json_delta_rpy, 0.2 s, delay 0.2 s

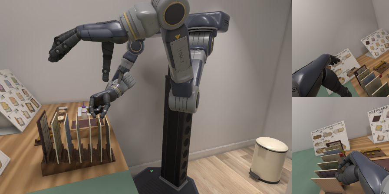R 487 33 142, 51 65 -57, 80 -60 4, 3, tips 15 34 125, 16 60 125, 6 44 74, -10 40 66, -21 39 60. L 599 178 338, 20 -45 -87, -73 52 -44, 96, tips 15 12 123, 21 -106 124, 4 -106 125, -13 -107 122, -28 -104 102. Base. Camera 781 568 371, -69 -67 -25, -70 71 2

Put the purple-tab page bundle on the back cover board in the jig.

{"right": {"position": {"x": 2.8, "y": 2.3, "z": -2.5}, "rotation": {"roll": -0.2, "pitch": 0.0, "yaw": -0.1}}}
